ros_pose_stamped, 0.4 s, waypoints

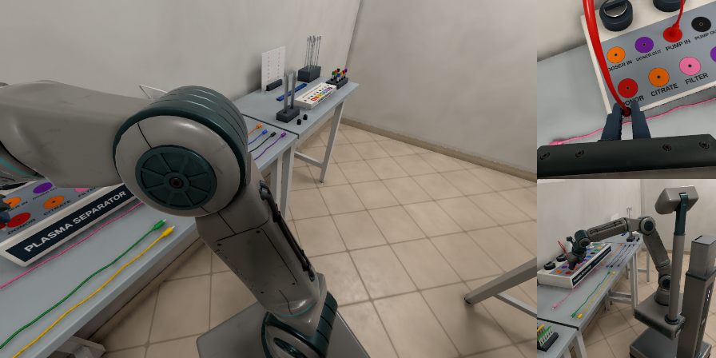R 436 443 138, 54 14 -83, 17 -98 -5, 12. Base. Camera -4 110 452, 64 -35 -69, -49 -87 0
pose: {position: {x: 0.4363, y: 0.4426, z: 0.1381}, orientation: {x: -0.954, y: -0.073, z: -0.285, w: 0.049}}
gripper: {position: 0.0121}
base: {forward: 0.0000, left: 0.0000, turn_left: 0.000}

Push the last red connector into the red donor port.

pose: {position: {x: 0.4780, y: 0.4486, z: 0.1285}, orientation: {x: -0.934, y: -0.107, z: -0.338, w: 0.049}}
gripper: {position: 0.0001}
